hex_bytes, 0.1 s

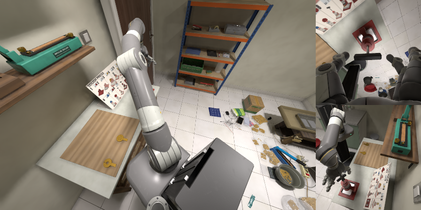R -134 504 798, 0 100 1, 79 0 61, 109, tips 0 -68 177, 30 113 166, 0 64 178, -30 117 163. Base. Camera 1627, 0 79 61, 100 0 0

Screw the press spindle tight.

8008008008008008004E28008157FD800800800800800800800800800800800800
